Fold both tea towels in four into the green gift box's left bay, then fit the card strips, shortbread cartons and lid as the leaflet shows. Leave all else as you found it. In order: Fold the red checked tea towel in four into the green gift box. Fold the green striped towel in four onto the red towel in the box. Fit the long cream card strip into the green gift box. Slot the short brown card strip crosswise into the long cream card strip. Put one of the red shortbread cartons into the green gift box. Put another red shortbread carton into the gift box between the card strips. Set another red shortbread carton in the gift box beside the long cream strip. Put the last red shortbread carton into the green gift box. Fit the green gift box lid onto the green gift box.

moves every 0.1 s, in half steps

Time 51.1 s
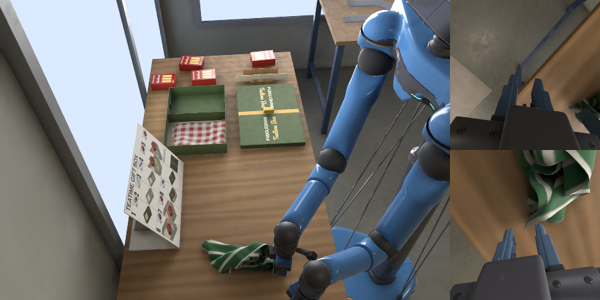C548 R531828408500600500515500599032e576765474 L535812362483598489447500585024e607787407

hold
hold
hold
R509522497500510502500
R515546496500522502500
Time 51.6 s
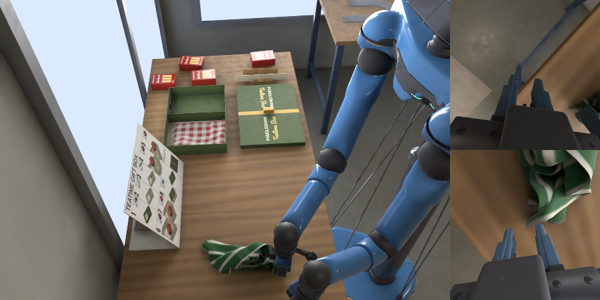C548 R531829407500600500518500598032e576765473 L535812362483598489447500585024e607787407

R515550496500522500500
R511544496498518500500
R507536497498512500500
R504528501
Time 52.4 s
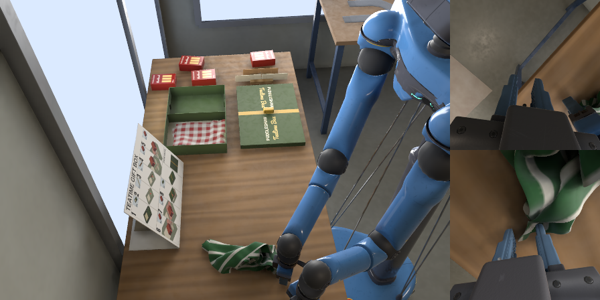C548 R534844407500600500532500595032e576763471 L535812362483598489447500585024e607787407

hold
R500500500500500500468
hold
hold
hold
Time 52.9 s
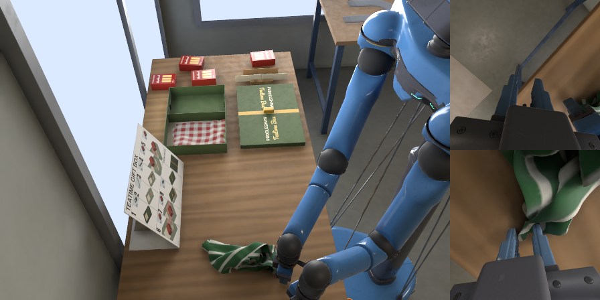C548 R534844407500600500532500595017e576763471 L535812362483598489447500585024e607787407

hold
hold
hold
hold
R499476508497500504500
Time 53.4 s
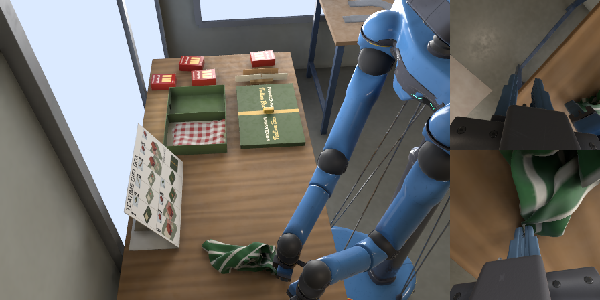C548 R534844407500600500532500595003e576763471 L535812362483598489447500585024e607787407

R496448516493500507500
R496428524489500508500
R496414530489500508500
R496410530489500508500
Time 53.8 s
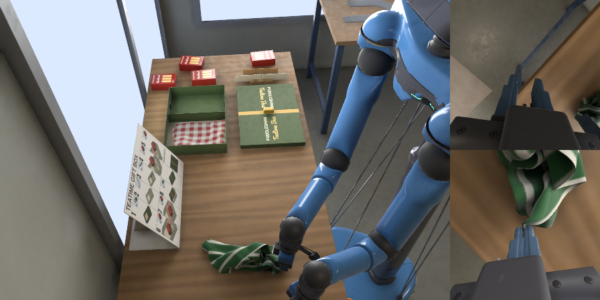C548 R533829411494599492531510595003e581774482 L535812362483598489447500585024e607787407

R494410527489500508500
R494412529488500510500
R493414533488500512500
R489424547487502516500
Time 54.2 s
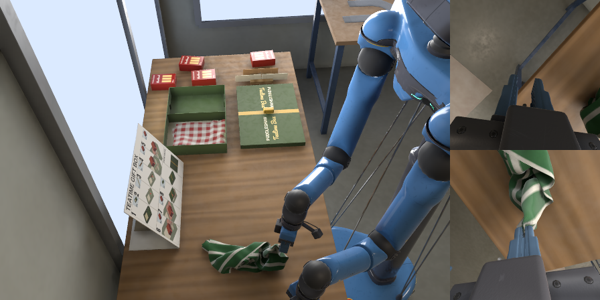C548 R532810418486597482530521593003e585779489 L535812362483598489447500585024e607787407

R486436565489502523500
R482454578489504531500
R481468586491504535500
R480476592491504535500
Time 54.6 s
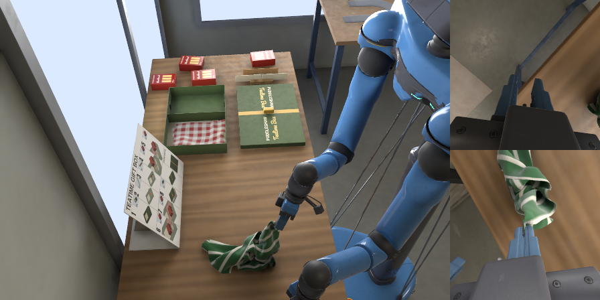C548 R528799434465590475526535590002e593785503 L535812362483598489447500585024e607787407

R480476592491506535500
R479476590491506535500
R481476590493506535500
R482474592492506537500
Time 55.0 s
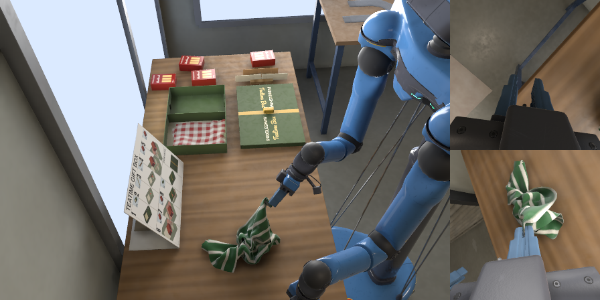C548 R524793454442576471518547586002e606790521 L535812362483598489447500585024e607787407

R483474590490504537500
R483474590491504535500
R483474590491506535500
R483474590490506537500
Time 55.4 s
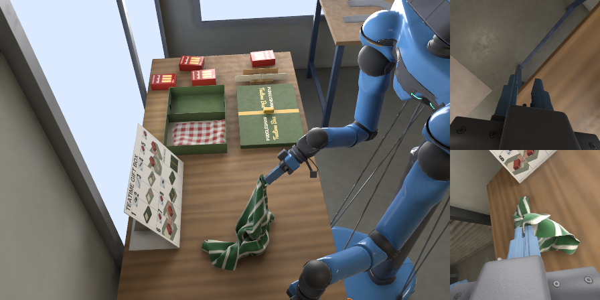C548 R520788475423556469507556582002e625788535 L535812362483598489447500585024e607787407

R485474589491506535500
R487476575492504529500
R490482555494504523500
R495492532
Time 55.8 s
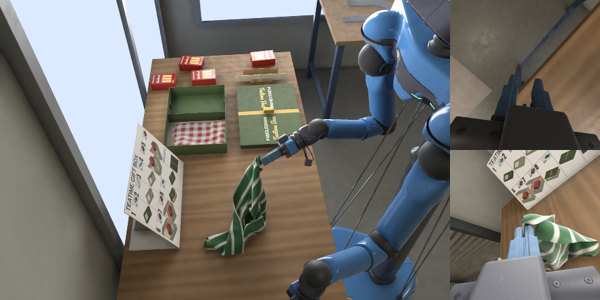C548 R518782491412535469496561579002e641784537 L535812362483598489447500585024e607787407

hold
hold
hold
R500500500500500502500
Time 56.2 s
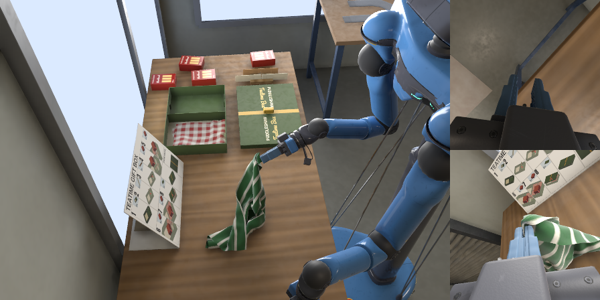C548 R517782493411534469496561579002e642784536 L535812362483598489447500585024e607787407

hold
hold
hold
hold
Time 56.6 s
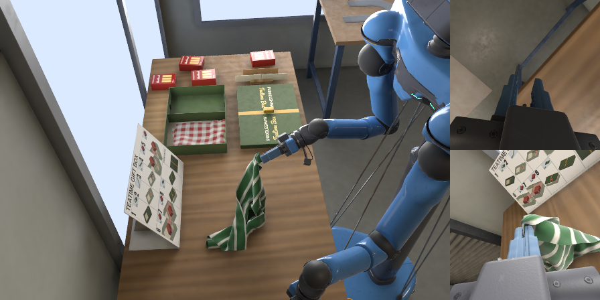C548 R517782493411533469496561579002e642784537 L535812362483598489447500585024e607787407

hold
hold
hold
L486500524502486500503
L472502550504472499507
